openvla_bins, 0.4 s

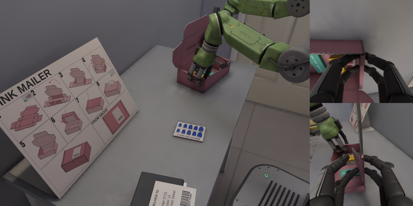R 219 -274 1164, -62 76 -20, -70 -43 57, 31, tips 19 -37 152, 18 10 146, -18 12 147, -18 -13 148. L 171 -94 1063, -21 72 66, -64 41 -65, 3, tips 19 9 146, 18 -10 146, -18 -9 146, -18 10 145. Base. Camera 612, 0 -80 -60

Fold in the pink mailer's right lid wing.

128 128 128 128 128 128 47 128 139 126 128 129 129 128 128 128 128 130 127 128 128 128 128 128 128 0 128 128 128 128 128 128 128 128 128 128 128 128 128 128 128
